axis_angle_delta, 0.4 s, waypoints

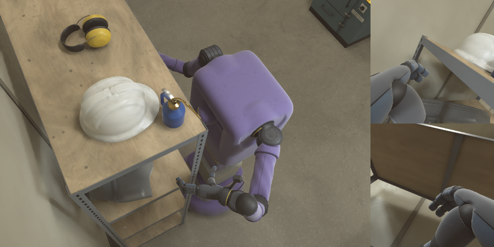R 426 -476 1355, 87 46 -17, 18 2 98, 66, tips 16 -1 105, 26 81 107, 7 81 107. L 445 299 1679, -8 -92 -38, -99 11 -4, 83, tips 17 27 94, 26 -108 96, 7 -108 96. Camera 702 576 2762, -26 -38 -89, -88 48 5

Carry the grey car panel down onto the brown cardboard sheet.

right position: 1.8 3.4 -0.4; rotation: -0.89 0.09 0.46 24.3; gripper: 6.6; thumb: 0.0 0.0 0.0; index: 0.0 0.0 0.0; middle: 0.0 0.0 0.0
left position: 0.0 0.0 0.0; thumb: 0.0 0.0 0.0; index: 0.0 0.0 0.0; middle: 0.0 0.0 0.0
